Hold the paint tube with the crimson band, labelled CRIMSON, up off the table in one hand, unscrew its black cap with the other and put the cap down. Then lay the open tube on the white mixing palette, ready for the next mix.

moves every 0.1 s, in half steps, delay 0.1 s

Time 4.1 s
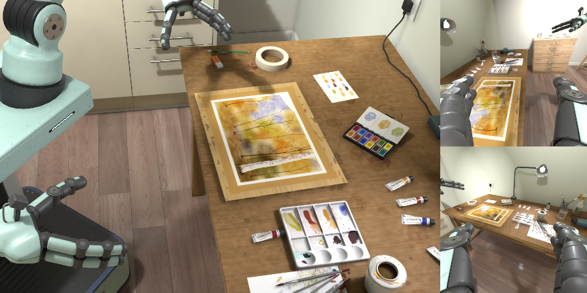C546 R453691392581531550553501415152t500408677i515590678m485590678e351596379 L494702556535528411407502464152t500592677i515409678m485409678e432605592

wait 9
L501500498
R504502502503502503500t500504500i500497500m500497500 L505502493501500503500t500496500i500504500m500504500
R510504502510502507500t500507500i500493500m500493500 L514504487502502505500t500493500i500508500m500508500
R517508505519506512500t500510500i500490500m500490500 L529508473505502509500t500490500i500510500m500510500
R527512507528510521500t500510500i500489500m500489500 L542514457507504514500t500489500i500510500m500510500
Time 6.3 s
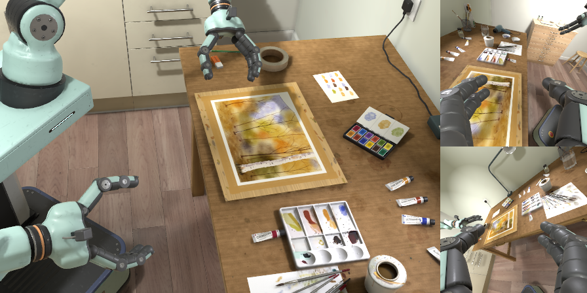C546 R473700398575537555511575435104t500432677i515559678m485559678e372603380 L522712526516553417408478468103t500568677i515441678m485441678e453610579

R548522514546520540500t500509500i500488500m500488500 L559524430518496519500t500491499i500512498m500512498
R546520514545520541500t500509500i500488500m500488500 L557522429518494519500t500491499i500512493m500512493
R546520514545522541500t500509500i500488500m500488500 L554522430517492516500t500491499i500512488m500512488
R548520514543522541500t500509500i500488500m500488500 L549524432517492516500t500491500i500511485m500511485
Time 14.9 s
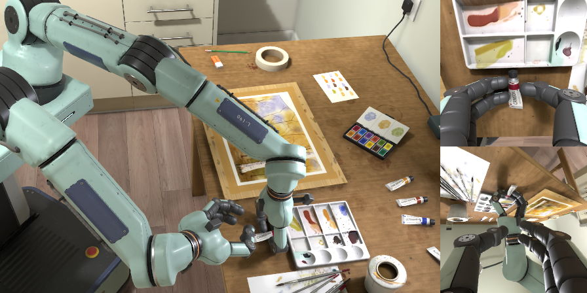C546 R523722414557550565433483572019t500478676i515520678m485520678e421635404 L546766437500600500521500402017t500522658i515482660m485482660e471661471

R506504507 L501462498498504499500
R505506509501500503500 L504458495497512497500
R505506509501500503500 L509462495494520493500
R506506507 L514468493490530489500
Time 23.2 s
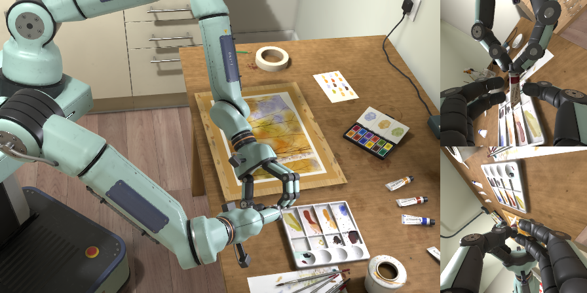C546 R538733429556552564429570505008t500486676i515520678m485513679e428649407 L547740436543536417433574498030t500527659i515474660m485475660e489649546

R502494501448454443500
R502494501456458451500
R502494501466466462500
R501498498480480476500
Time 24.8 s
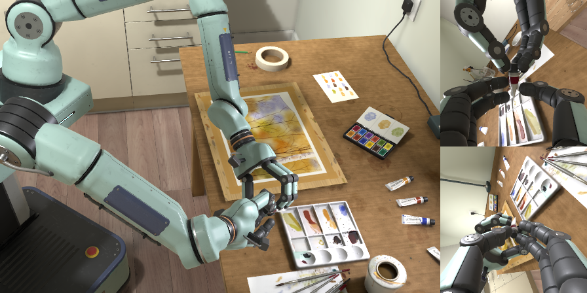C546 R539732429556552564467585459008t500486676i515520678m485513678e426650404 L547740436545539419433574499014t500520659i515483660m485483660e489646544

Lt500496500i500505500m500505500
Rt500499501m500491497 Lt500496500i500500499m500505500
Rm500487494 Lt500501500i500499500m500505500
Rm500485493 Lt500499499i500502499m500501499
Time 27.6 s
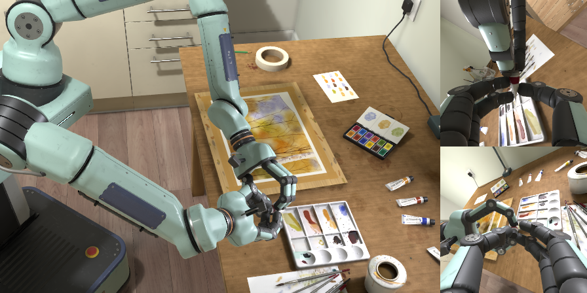C546 R539731430559554560538547420008t500486676i515520678m485513678e424646400 L547740436545539419433574499007t500518658i515486660m485490659e488646544

R500500500491492490500
hold
hold
R499498502487488486500t500500501m500493497
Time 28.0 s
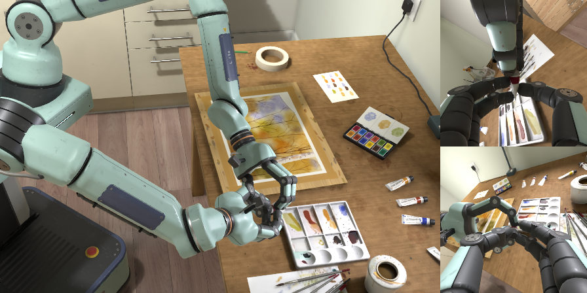C546 R539731430559554560543542420008t500486676i515520678m485513678e423646399 L547740436545539419433574499007t500518658i515486660m485490659e488646544

R497498503471474470500t500499501m500489496
R497500503459462458500
R497500503452456449500t500502499m500489495
R496502505448452445500t500506497m500489495
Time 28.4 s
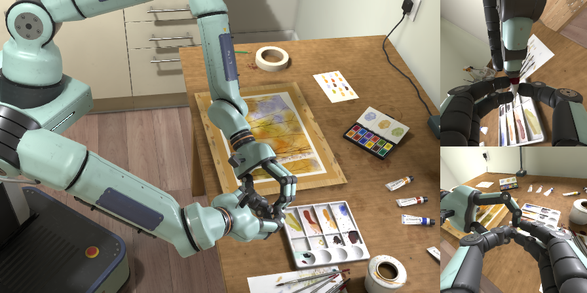C546 R538731431560553560572497431011t500482678i515520678m485511678e422647395 L547740436545539419433574499007t500518658i515487660m485489660e488646544

R495502502445448441500t500509496m500489495
R495502502443448440500
R495504502443448440500
R496504500441446440500
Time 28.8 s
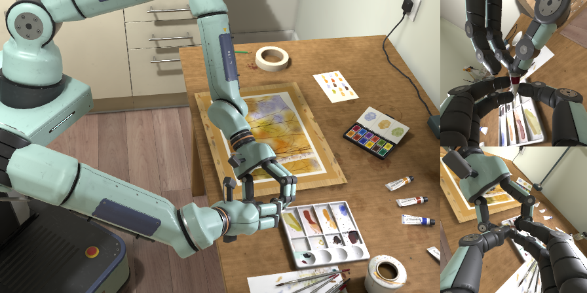C546 R537731431560553560579448467010t500483677i515520678m485511678e419649388 L547740436545539419433574499007t500518658i515487660m485489660e488646544

R496504500439444439500
R496504498438444436500 L500498500
R494506498437444434500
R495506496435442433500e491520476
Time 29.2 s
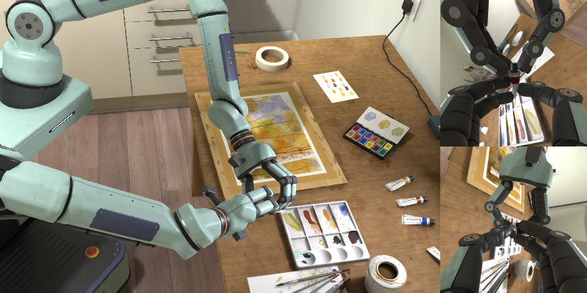C546 R536732431559553561547416527009t500484677i515520678m485511678e417654382 L547740436545539419433574499007t500518658i515487660m485489660e488646544

R498506495435442433500
R502504496435442433500t500504499m500495498
R501506494435442433500t500506499m500492497
R501504494436444435500t500508498m500490496
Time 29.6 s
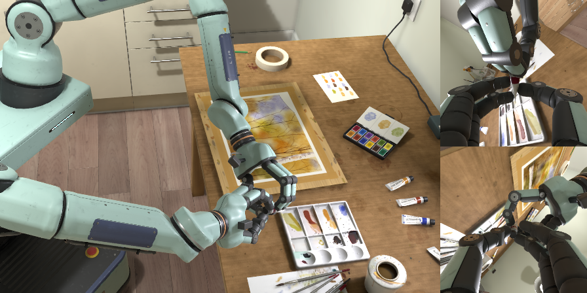C546 R536734430559553561477439575009t500484677i515520678m485512678e415660377 L547740436545539420433574499007t500518658i515486660m485489659e488646544

R502502496447454447500t500510498
R503500499462466462500t500511496
R501500498481482479500t500512496
R500500500492494492500
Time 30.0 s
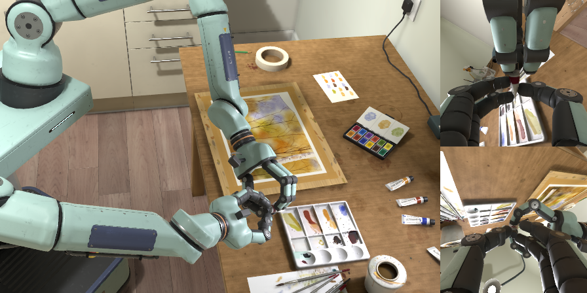C546 R537734430559553561449466579008t500486677i515520678m485513678e414664375 L547740436545539419433574498007t500518658i515486660m485489659e488646544

hold
hold
hold
R500500500
Rt500499500m500497499 Lt500495498m500504497
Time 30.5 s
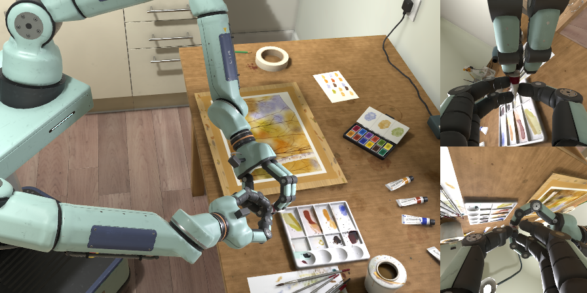C546 R537734430559553560449467579007t500487677i515520678m485514679e414663375 L547740436545539419433574498007t500518658i515486660m485489660e488646544

Rt500499500m500499500
R499500502508508508500m500501500
R497498503523520518500i500501500
R495498507540536535500t500500499i500502500m500501500
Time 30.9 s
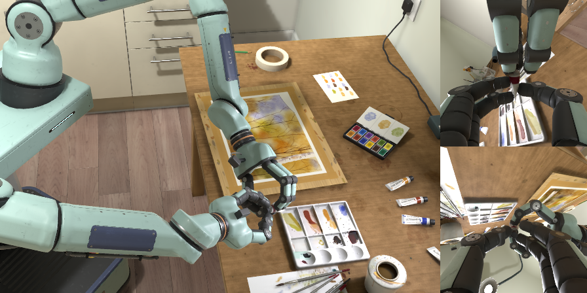C546 R536734430560553560454461580010t500485678i515520678m485516679e413663375 L547740436545539419433574498007t500518658i515486660m485490659e489646544

R495498507558550553500i500503500m500501500
R496496509569558562500t500495499i500506500m500505499
R497494507572562566500t500491499
R498492506572562566500t500491499i500503500
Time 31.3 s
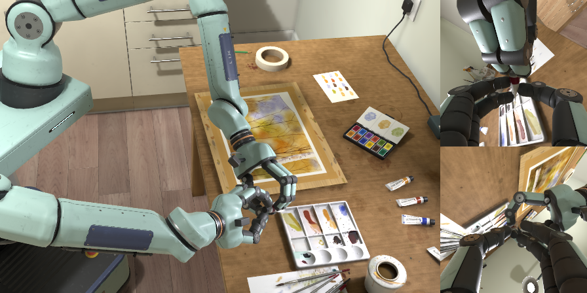C546 R536733431562550560505421562016t500482677i515524678m485518678e414658376 L547740436545539419433574499007t500518658i515487660m485489659e488646544

R501492503571560568500t500496500
R504494502571556568500t500501500i500499500
R504494500572556566500i500498500
R504496500568556564500i500497500m500499500
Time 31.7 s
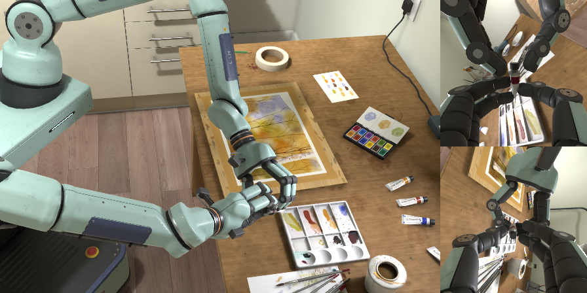C546 R536732432563550559561421502024t500477676i515526678m485521678e416652381 L547740436545539419433574499007t500518658i515487660m485489659e488646544

R505494498567554562500i500497500
R505494498565552561500i500497500
R504498495563550560500i500497500
R504498495562548557500
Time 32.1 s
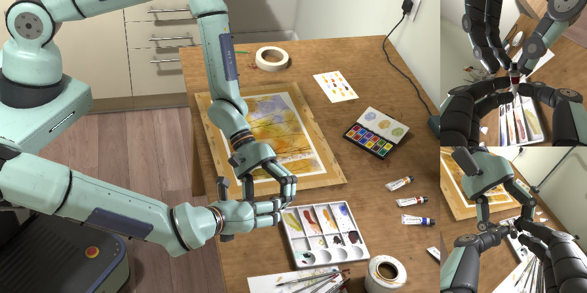C546 R537731431563550559577468445021t500478676i515522678m485520678e418648388 L547740436545539419433574499007t500518658i515487660m485489659e488646544

R504500495560548557500
R504502495560548557500
R503502497559548556500
R502502496559548556500
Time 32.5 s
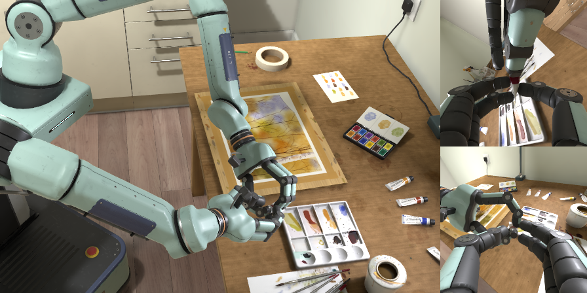C546 R538731430563550559553528420020t500478676i515521678m485520678e421646394 L547740436545539419433574499007t500518658i515487660m485489659e488646544

R502502494558548553500
R502504496558546553500
R500506496558546553500e510496526
R499504497559546556500
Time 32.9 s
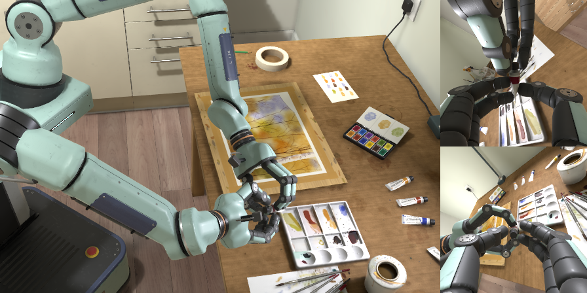C546 R538731429563550559506573432020t500478676i515521678m485520678e423645398 L547740436545539419433574499007t500518658i515487660m485489659e488646544

R499504497559546556500
R499506497558546553500
R497504497558548553500
R496504498557548555500
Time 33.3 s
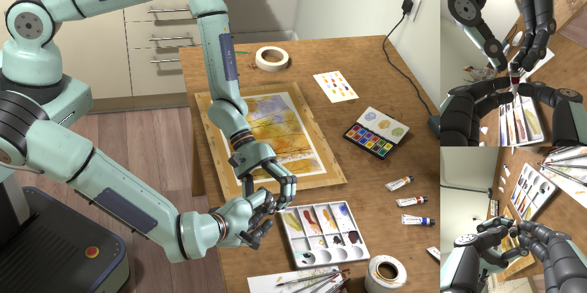C546 R538733429563550559456586474020t500478676i515521678m485520678e424645403 L547740436545539419433574499007t500518658i515487660m485489659e488646544

R496504500557546555500
R495506502559546554500
R496504500559546554500
R495502502558546553500
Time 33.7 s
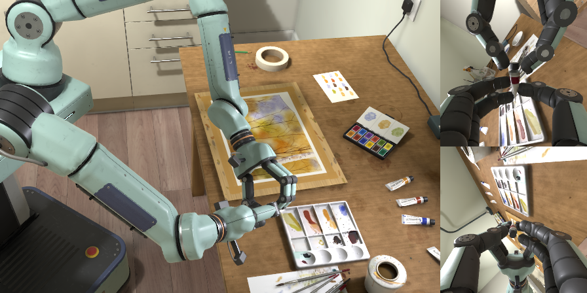C546 R537734429563550559426561528020t500478676i515521678m485520678e425644406 L547740436545539419433574499007t500518658i515487660m485489659e488646544

R496502505556544552500
R496502505556544552500
R497500503556544552500
R496500505556544552500e505496524
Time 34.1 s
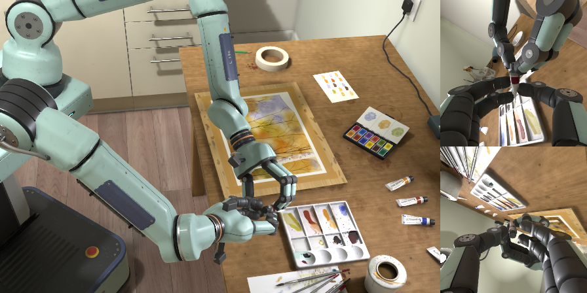C546 R536734429563550559428511568020t500478676i515521678m485520678e426643409 L547740436545539419433574499007t500518658i515487660m485489659e488646544

R496500505551540548500
R496500505542534540500
R497498501526522525500
R500498500
